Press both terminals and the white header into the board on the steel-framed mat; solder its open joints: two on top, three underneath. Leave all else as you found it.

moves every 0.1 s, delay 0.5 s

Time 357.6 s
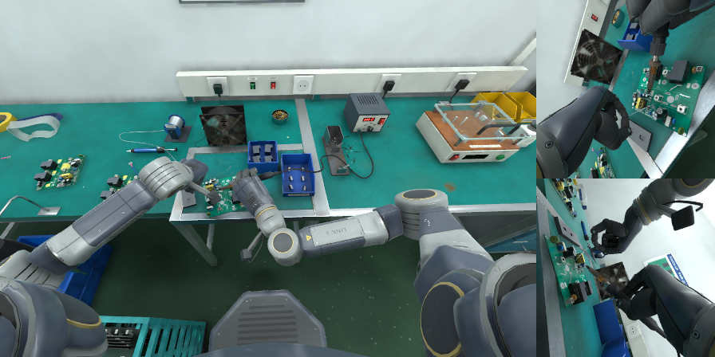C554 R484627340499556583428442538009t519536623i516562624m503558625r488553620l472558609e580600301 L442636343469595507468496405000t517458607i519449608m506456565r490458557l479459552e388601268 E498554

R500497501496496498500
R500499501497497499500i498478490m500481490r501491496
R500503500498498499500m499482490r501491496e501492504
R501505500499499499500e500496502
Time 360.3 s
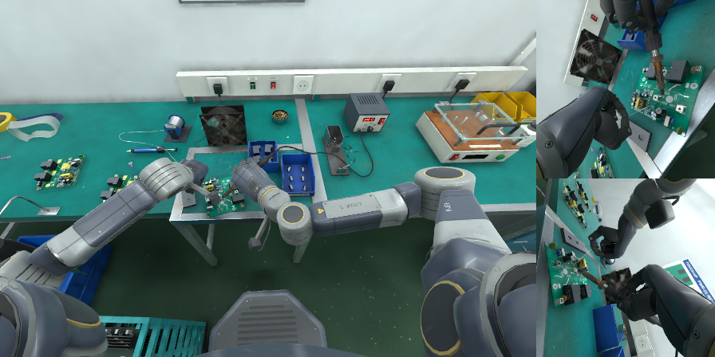C554 R483622341493567574420452536010t516535624i518560624m507559626r488556622l472558609e585588306 L442636342469595507468496405000t517458607i519449608m506456565r490458557l479459552e388601267 E498554

R495507505e494500503
R495506505
R496505504
R498503502
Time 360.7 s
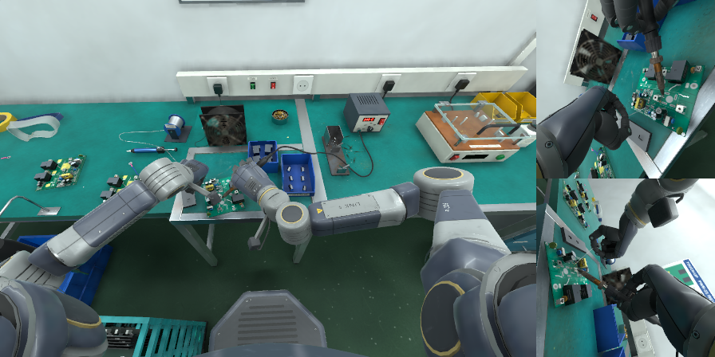C554 R482623343493567574420452536010t516535624i518560624m507559626r488556622l472558609e584589306 L442636342469595507468496405000t517458607i519449608m506456565r490458557l479459552e388601267 E498554

hold
hold
Ri502479491m498480488r501490495
hold
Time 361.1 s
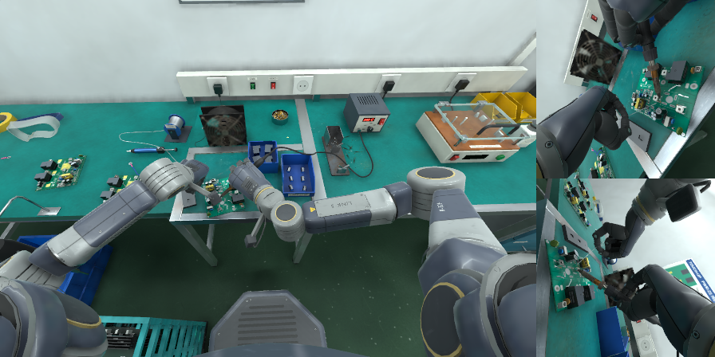C554 R480626345493567574420452536010t516534624i518560624m507559626r488556622l472558609e582590307 L442636342469595507468496405000t517458607i519449608m506456565r490458557l479459552e388601267 E498554

Ri500480491
Ri497484493m502481489
hold
Ri501480491r501491496
Ri500482492
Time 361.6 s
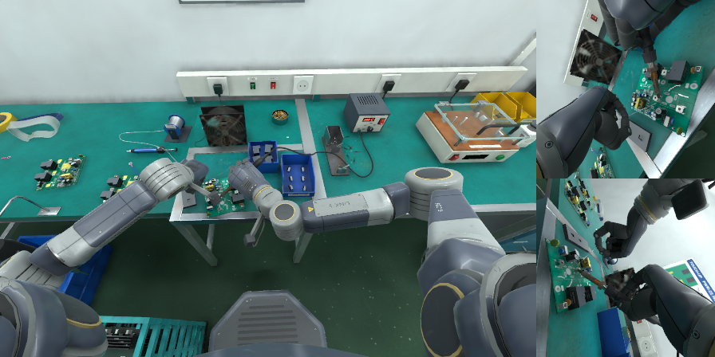C554 R479627345493567574420452536010t516534624i522560624m504559625r488557622l472558609e582590307 L442636342469595507468496405000t517458607i519449608m506456565r490458557l479459552e388601267 E498554

Ri499484493
hold
hold
R500494499
